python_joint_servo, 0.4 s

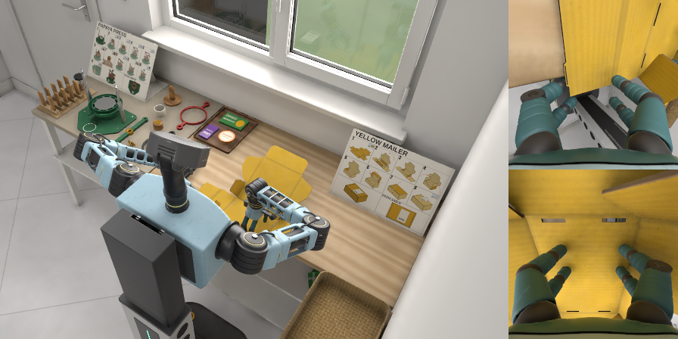R joints 67 25 -94 97 -113 79 76, 411 -46 17, 0 0 -100, -100 2 0, 71, tips 19 -44 131, 19 43 131, -19 43 131, -19 -43 131. L joints 57 77 -95 110 -71 42 -78, 358 233 8, 1 -57 -82, 0 -82 57, 50, tips 18 33 131, 19 -33 131, -19 -33 131, -19 33 131. Torso joints 680. Base. Camera -531 -607 1492, 59 36 -72, 55 -84 3
right.servo_j([1.165, 0.439, -1.640, 1.700, -1.974, 1.386, 1.328])
right.gripper.move(0.071)
right.move_thumb(0.019, -0.044, 0.131)
right.move_index(0.019, 0.043, 0.131)
right.move_middle(-0.019, 0.043, 0.131)
right.move_ring(-0.019, -0.043, 0.131)
left.servo_j([1.002, 1.349, -1.664, 1.916, -1.238, 0.735, -1.355])
left.gripper.move(0.050)
left.move_thumb(0.018, 0.033, 0.131)
left.move_index(0.019, -0.033, 0.131)
left.move_middle(-0.019, -0.033, 0.131)
left.move_ring(-0.019, 0.033, 0.131)
torso.move(0.680)
base.move(0.000, 0.000, 0.000)

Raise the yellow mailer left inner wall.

right.servo_j([1.157, 0.434, -1.648, 1.690, -1.983, 1.377, 1.330])
right.gripper.move(0.069)
right.move_thumb(0.019, -0.043, 0.131)
right.move_index(0.019, 0.041, 0.131)
right.move_middle(-0.019, 0.045, 0.131)
right.move_ring(-0.019, -0.042, 0.131)
left.servo_j([1.019, 1.377, -1.631, 1.945, -1.173, 0.776, -1.381])
